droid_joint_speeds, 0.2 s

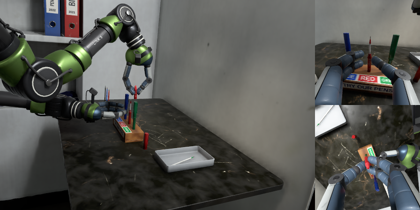R joints -40 34 89 -30 -97 -140, 561 115 954, -4 -2 -100, -98 21 3, 0, tips 0 -10 145, 12 9 147, -12 5 145. L joints 0 -23 105 95 -29 -10, 533 197 853, 98 20 -5, 19 -98 -7, 15, tips 0 17 145, 12 -16 147, -12 -16 146. Torso joints 570. Base. Camera 347 -709 1161, 33 90 -29, 95 -31 9

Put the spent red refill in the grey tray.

[0.35, -0.30, 0.67, 0.14, -0.15, -0.41, 1.00, 0.000, 0.000, 0.000, 0.000, 0.000, 0.000, 0.000, 0.000, 0.000, 0.26, 0.23, -0.14, 0.05, -0.56, 0.06, 0.88, 0.000, 0.000, 0.000, 0.000, 0.000, 0.000, 0.000, 0.000, 0.000, 0.000, 0.000, 0.000, 0.00]
